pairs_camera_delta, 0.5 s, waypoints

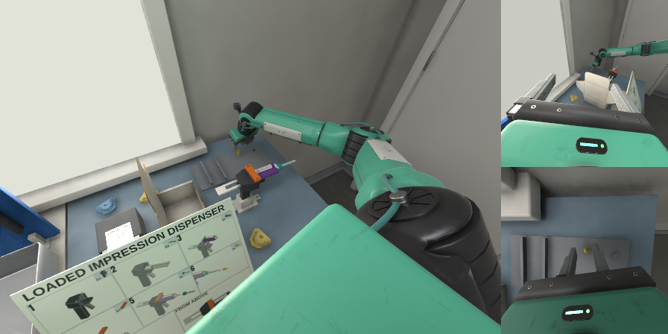R -52 -98 955, -27 38 88, 77 -46 44, 31. L -475 54 309, 50 -50 71, 83 50 -23, 110. Base. Head -40 47. Camera 697, 0 -69 -73

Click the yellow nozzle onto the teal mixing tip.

R: position x=+1 y=+31 z=+33 | L: position x=+0 y=+0 z=+0 rotation rx=+0.1 ry=+0.0 rz=+0.0 | base forward=+0 left=+0 turn_left=+0.0
